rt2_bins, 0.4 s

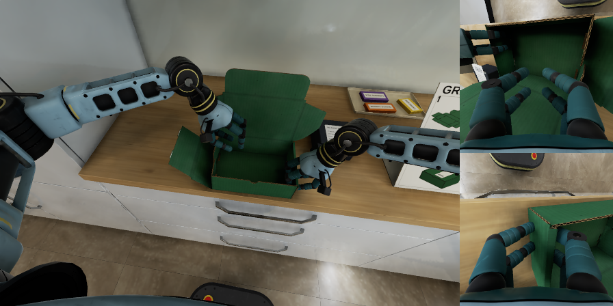R 451 -116 36, -2 36 -93, -5 93 36, 2, tips 18 -8 126, 19 10 129, -19 11 129, -19 -8 127. L 492 65 131, 5 -49 -87, -3 87 -49, 19, tips 18 17 131, 19 -19 131, -19 -17 131, -19 17 131. Base. Head 10 53. Camera 127 13 564, 59 11 -80, 17 -98 0

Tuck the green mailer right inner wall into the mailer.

0 128 128 128 128 128 128 254 128 128 128 128 128 128 128 128 128 128 128 128 144 52 124 73 126 164 239 128 126 129 128 129 130 128 129 130 128 127 130 128 128 128 128 128
